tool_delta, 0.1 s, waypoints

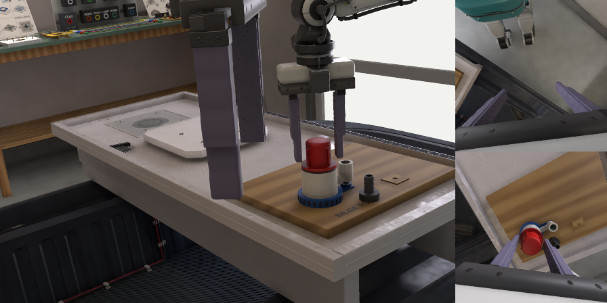R 135 358 1015, 0 100 0, 100 0 5, 63. L -3 167 488, 0 100 0, -18 0 -98, 128. Base. Camera 1250, -3 32 95, 100 9 0

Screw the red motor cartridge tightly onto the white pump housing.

R500500500500500448500 L500500500 B500500500
